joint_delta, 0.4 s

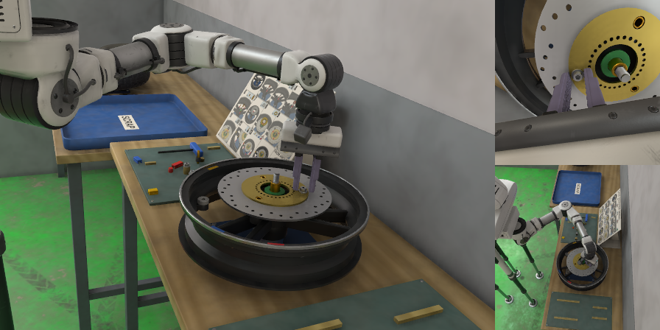R joints -45 95 87 109 85 91 56, 710 -76 140, 0 0 -100, -87 50 0, 21. Torso joints 648. Base. Camera 249 -801 541, 38 83 -40, 92 -38 8

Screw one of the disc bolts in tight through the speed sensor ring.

R497515512502488482008500 B500500500
